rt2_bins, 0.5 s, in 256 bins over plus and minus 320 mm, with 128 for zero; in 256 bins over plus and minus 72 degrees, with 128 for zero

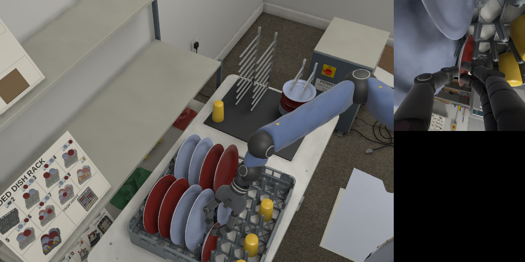R 559 338 899, -6 53 -84, -88 -43 -21, 2, tips 0 -12 177, 15 12 178, -15 13 179. Base. Camera -47 712 2219, 59 -30 -75, -47 -88 -1

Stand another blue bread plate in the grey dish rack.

0 135 104 148 123 136 107 203 128 122 128 128 133 128 128 133 128 128 128 128
